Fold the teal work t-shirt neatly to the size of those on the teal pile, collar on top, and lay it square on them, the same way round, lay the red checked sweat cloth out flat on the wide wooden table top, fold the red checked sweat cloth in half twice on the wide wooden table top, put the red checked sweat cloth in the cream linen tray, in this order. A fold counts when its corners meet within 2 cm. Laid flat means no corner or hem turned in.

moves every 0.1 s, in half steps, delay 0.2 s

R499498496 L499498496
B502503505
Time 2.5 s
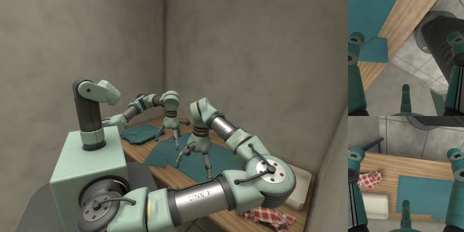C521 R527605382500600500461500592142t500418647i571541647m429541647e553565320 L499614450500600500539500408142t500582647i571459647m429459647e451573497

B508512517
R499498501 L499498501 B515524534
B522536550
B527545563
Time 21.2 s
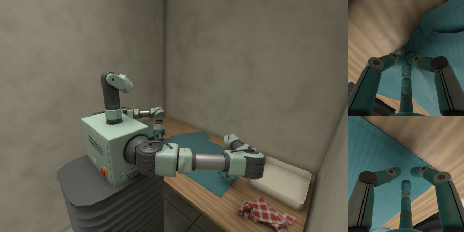C521 R581668440500600500436500423022t500481646i516509646m484510646e572592372 L474666547500600500571500571000t500509644i505497641m495498641e403609538

R497506500500486500500t500495500i505503500m495503500
R497508500500488500500t500496500m496502500
R499508499500488500500t500495500i505503500m495503500
R500506500500486500500t500496500
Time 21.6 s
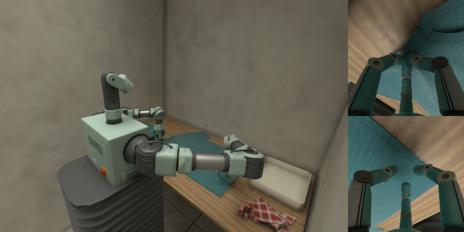C521 R581669441500600500443500418034t500475646i521512646m479512646e572593372 L474666547500600500571500571000t500509644i505497641m495498641e403609538

R500506500500486500500t500495500i505502500m496503500
R500506500500486500500t500496500i504502500m496502500
R499506499500488500500t500495500i504502500m496502500
R499506499500486500500t500496500i504503500m496502500
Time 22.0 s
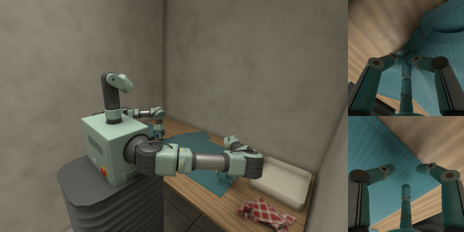C521 R581671441500600500450500414045t500469646i526515646m474515646e572593373 L474666547500600500571500571000t500509644i505497641m495498641e403609538

R499506499500486500500t500496500i504503500m496502500
R499506499500486500500t500496500i504502500m496502500
R499506499500486500500t500496500i504502500m496502500
R497506500501488499500t500496500i504502500m496502500
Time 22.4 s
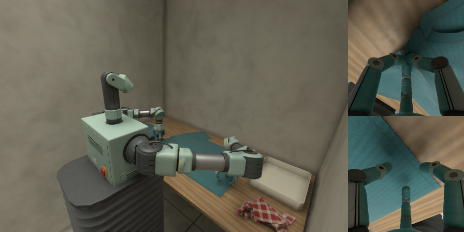C521 R581672441499600500457500410056t500464646i531518646m469518646e572594373 L474666547500600500571500571000t500509644i505497641m495498641e403609538

R499506501501486499500t500496500i504502500m496503500
R499506501500488500500t500496500i504502500m496502500
R500506500500488500500t500495500i504502500m496503500
R499506499500488500500i504502500m496502500
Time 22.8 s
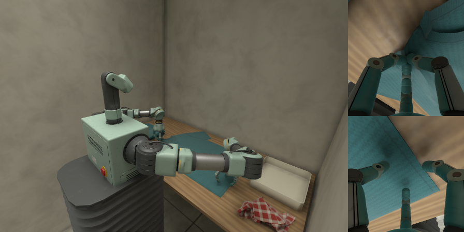C521 R581674441500600500464500407066t500459646i535520646m465520646e572594374 L474666547500600500571500571000t500509644i505497641m495498641e403609538

R499506499500488500500t500495500i504503500m496503500
R499504499500490500500i504502500m496502500
R499502499500492500500t500495500i504503500m496502500
R499502499500494500500m496502500
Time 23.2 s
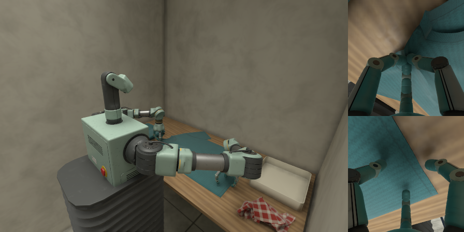C521 R582675441500600500470500404077t500453646i540523646m460523646e572595374 L474666547500600500571500571000t500509644i505497641m495498641e403609538

Rt500495500i504503500m496502500
R499502499500496500500m497502500
R497504500
R497508500
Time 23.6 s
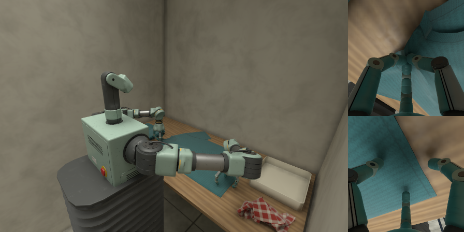C521 R582676441499600500474500404087t500448646i544526646m456526646e572595374 L474666547500600500571500571000t500509644i505497641m495498641e403609538

R499510499
R499510499
R499510499
R499510499
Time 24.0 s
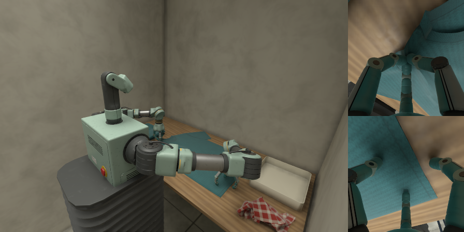C521 R582678441499600500475500403089t500447646i545527646m455526646e571596375 L474666547500600500571500571000t500509644i505497641m495498641e403609538

hold
hold
Rm499500501
hold
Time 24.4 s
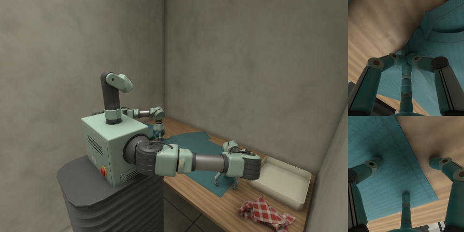C521 R582679441499600500475500403089t500447646i545527646m455527646e571597375 L473666547500600500571500571000t500509644i505497641m495498641e403609538

hold
Rt500503500i496497500m504497500
R497506497500500497500t500508500i490494500m510494500
Rt500513499i485491498m515490498
Ri488493499
Rt500509499m510494499
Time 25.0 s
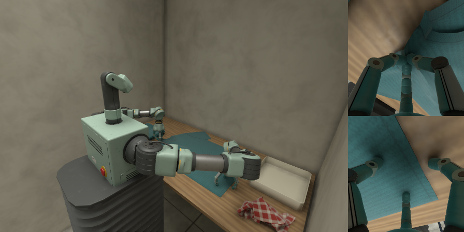C521 R582679442499600500475500403084t500449646i542524646m457526646e571597375 L473666547500600500571500571000t500509644i505497641m495498641e404609538

R500504494t500507500i497498500
Rm503499501
Rt500503501i500500501m501500502
R500504494
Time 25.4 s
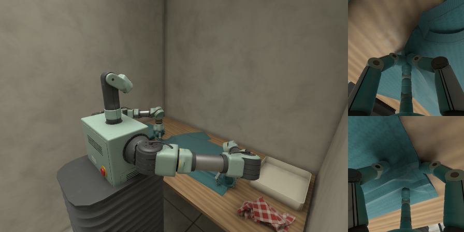C521 R581679442500600501475501403058t500460645i530517645m469518645e571597375 L473666547500600500571500571000t500509644i505497641m495498641e404609538

Rt500499500i503502501m498501501
Rt500495500i507504501m494504501
Rt500493500i509505501m492506501
Rt500493500m491506501
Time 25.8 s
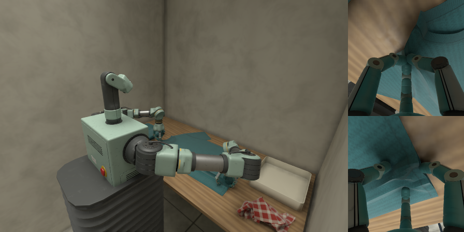C521 R582679442500600501475501403057t500461646i531518646m469517646e571597375 L473666547500600500571500571000t500509644i505497641m495498641e404609538

Rt500494500i507504500m491506501
Rt500496501m492506501
Ri505503500m493506501
Rt500502500i500500501m498503501
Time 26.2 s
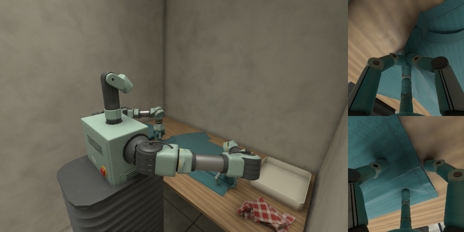C521 R582679442500600501475501403071t500454646i537522646m463520646e571597375 L473666547500600500571500571000t500509644i505497641m495498641e404609538

Rt500505499i492495499m508496500
Rt500513498i482489496m518490497
Rt500519496i473485492m526485493
Rt500517496i480489494
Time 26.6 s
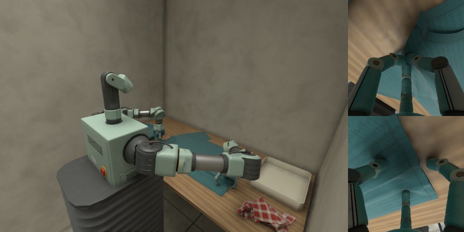C521 R582679442500600501475500403075t500455646i540523647m461522646e571597375 L473666547500600500571500571000t500509644i505497641m495498641e404609538

Rt500510498i491495498m510495498
Rt500504501i500500502m501500502
Rt500501502i504502504m497502504
Rt500500502i504502503m496502503
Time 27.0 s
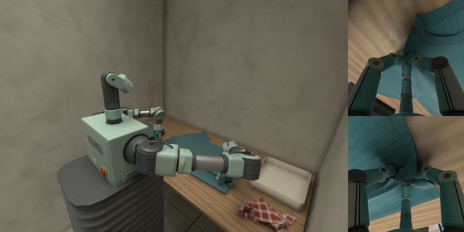C521 R582680442500600501475500403026t500473643i516509640m485509640e571597375 L474666547500600500571500571000t500509644i505497641m495498641e404609538

Rt500499501i504502502m497502502
Rt500497501i505503502m494503502
Rt500492502i510506502m489506503
Rt500489502i512507502m485508503
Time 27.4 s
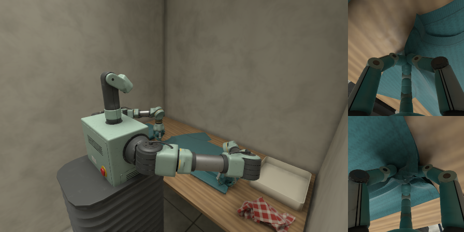C521 R582679442500600501475501403032t500473645i520512644m482511644e571597375 L473666547500600500571500571000t500509644i505497641m495498641e403609538

Rt500489502i510506501m486508502
Rt500490502m487508502
Rt500492501i504502500m489507501
Rm490506502
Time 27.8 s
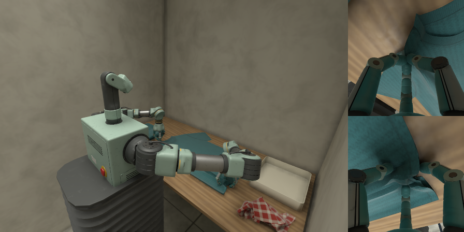C521 R582679441500600501475501403053t500465646i531518646m472516645e571597375 L473666547500600500571500571000t500509644i505497641m495498641e404609538

Rt500498500i499500500m496503501
Rt500508499i491495498m508496499
Rt500517496i481489494m519489495
Rt500525492i473484488m529483488
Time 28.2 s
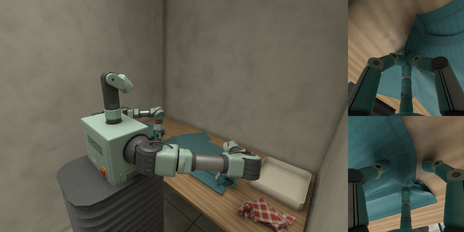C521 R582679441500600501475501403064t500459646i534520646m466520646e571597375 L473666547500600500571500571000t500509644i505497641m495498641e404609538

Rt500518494i480488491m522487491
Rt500507499i493496499m508496499
Rt500499503i503502505m497502505
Rt500497503i505503505m496503505
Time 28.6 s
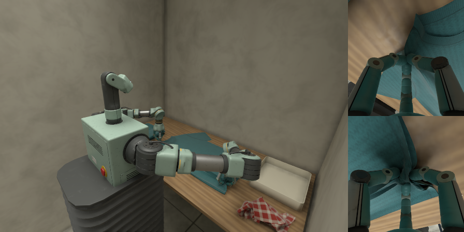C521 R582680441500600500475500403012t500482640i510506637m490505637e571597375 L474666547500600500571500571000t500509644i505497641m495498641e404609538

Rt500492504i510506505m490506505
Rt500488503i515509505m485509505
Rt500479503i503502503m496503503
Rt500482503i499500502m498501503
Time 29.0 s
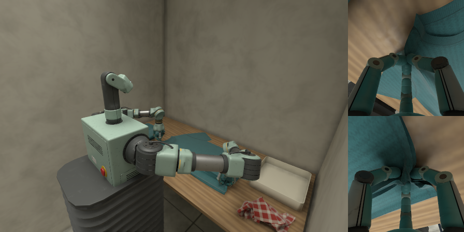C521 R582680441500600500475500403020t500480643i515509643m486508643e571597375 L473666547500600500571500571000t500509644i505497641m495498641e403609538

Rt500492502i500500501m497502502
Rt500501501i506503500m492504501
Rt500504501i508504500m491505501
Rt500504500i504502500m494503501
